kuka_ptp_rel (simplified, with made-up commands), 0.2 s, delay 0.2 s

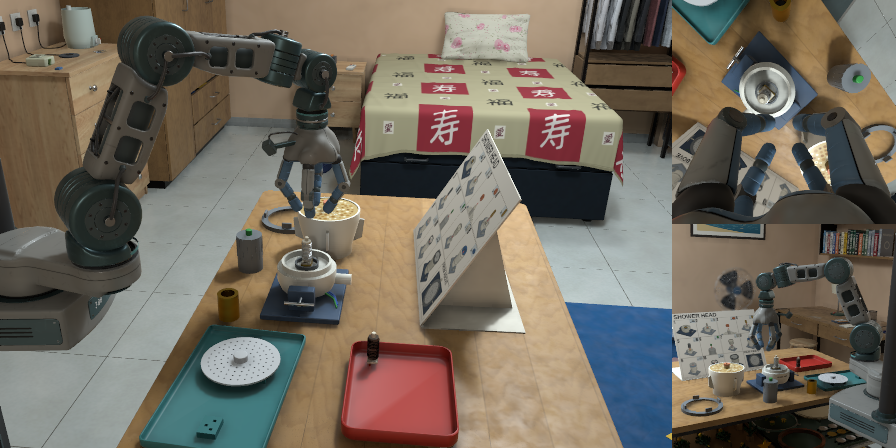R joints 21 -53 19 90 1 71 -50, 558 149 179, 0 0 -100, 16 99 0, 39, tips 0 -29 157, 29 0 157, 0 29 157, -30 0 157. Torso joints 591. Base. Camera 554 -1037 675, 4 91 -41, 100 -4 1

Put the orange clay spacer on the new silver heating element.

PTP_REL {A1 -5.96, A2 3.55, A3 5.26, A4 -7.22, A5 0.17, A6 1.99, A7 2.25}
GRIP(39.3)
